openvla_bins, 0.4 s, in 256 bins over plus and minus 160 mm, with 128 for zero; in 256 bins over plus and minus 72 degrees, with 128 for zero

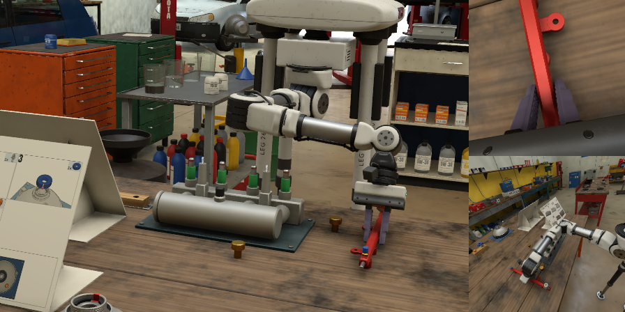R 312 184 1590, -16 98 -15, -95 -11 30, 23. Base. Camera 575, 4 -97 -24

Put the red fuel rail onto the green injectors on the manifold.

128 124 127 128 128 128 0 128 128 128
